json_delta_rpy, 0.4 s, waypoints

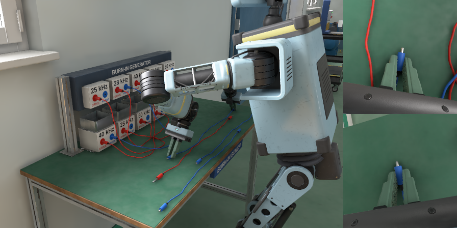R 352 -452 15, -2 -50 -87, -100 3 0, 11. L 367 238 15, 9 49 -87, 98 -18 0, 11. Base. Camera -229 1217 624, 49 -80 -35, -85 -52 0

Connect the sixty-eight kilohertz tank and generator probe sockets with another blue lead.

{"right": {"position": {"x": 3.2, "y": 1.0, "z": 8.0}, "rotation": {"roll": 0.1, "pitch": 0.2, "yaw": 1.0}, "grip": 0.00}, "left": {"position": {"x": 2.2, "y": 0.2, "z": 7.0}, "rotation": {"roll": 0.0, "pitch": 0.0, "yaw": -0.5}, "grip": 0.00}, "base": {"forward": -0.1, "left": 0.1, "turn_left": 0.0}}
